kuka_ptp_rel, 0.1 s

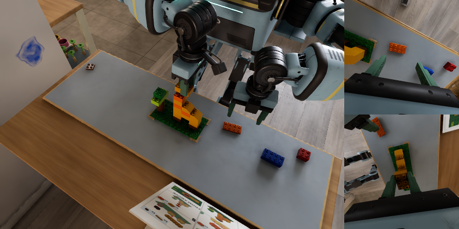R joints 142 2 -93 81 106 -90 -12, 496 60 193, 0 -1 -100, 100 1 0, 30. L joints 126 57 -88 126 91 -92 -99, 435 239 107, 1 1 -100, -22 98 0, 80. Torso joints 265. Base. Camera 877 240 660, -49 -29 -82, -53 85 1

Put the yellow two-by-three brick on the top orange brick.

R: PTP_REL {A1 0.43, A2 0.53, A3 -1.02, A4 2.26, A5 -1.32, A6 0.13, A7 1.39}
R: GRIP(0.1)
